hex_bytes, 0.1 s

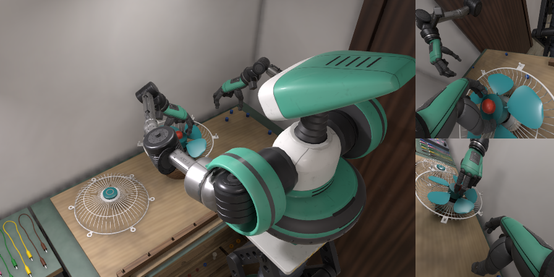R 120 926 1235, -1 100 -1, -98 -1 19, 76, tips 15 1 124, 24 92 125, 6 92 125, -10 40 66, -21 39 60. L -76 957 1098, 0 100 1, -96 0 -29, 59, tips 15 -10 124, 23 -84 125, 6 -83 126, -10 -41 65, -22 -39 59. Base. Camera 1159, 2 67 75, 100 -4 0

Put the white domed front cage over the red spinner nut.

8008008008008008003318008008008008008008008008008008008008008008007FE8017CB80080080062F800800800800800800800800800800800800800800800800800800
